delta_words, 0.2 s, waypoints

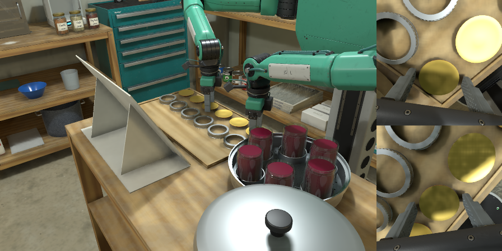R 56 517 1087, 0 100 1, 23 -1 97, 75. L 193 518 883, 1 100 0, 40 0 92, 75. Base. Camera 1326, -2 49 87, 100 5 0

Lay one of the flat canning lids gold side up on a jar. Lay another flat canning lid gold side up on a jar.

R right 0 close 13 L right 0 close 13 B500500500
